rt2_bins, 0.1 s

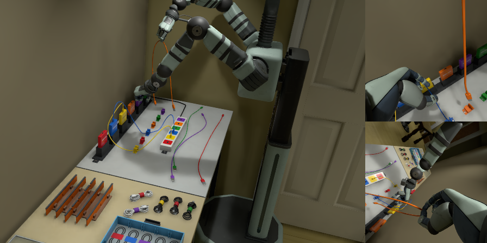R 523 37 448, 34 0 -94, 1 100 0, 0, tips 14 33 91, 16 44 92, 5 38 53, -8 36 47. L 561 141 185, -1 -45 -89, -100 -1 2, 14, tips 13 -21 104, 13 -58 106, 5 -36 62, -8 -34 56. Base. Camera 52 1710 945, 17 -87 -46, -97 -24 10

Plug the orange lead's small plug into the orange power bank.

0 128 128 128 128 128 128 255 128 128 128 128 128 128 128 128 128 128 128 128 128 123 127 128 126 126 213 128 128 128 128 128 128 128 128 128 128 128 128 128 128 128
